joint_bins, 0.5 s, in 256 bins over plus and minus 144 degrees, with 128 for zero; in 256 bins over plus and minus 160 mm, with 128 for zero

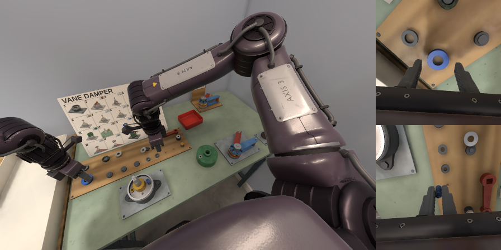R joints 119 16 -122 101 -61 23 -93, 467 -53 96, 0 0 -100, 100 -7 0, 11. L joints 112 46 -127 97 -67 13 -86, 503 271 44, 0 0 -100, -70 -72 0, 57. Torso joints 726. Base. Camera 129 -34 570, 62 -30 -73, -44 -90 0

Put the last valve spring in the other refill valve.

133 122 139 131 123 134 139 0 128 128 128 128 128 128 128 132 128 128 128 128
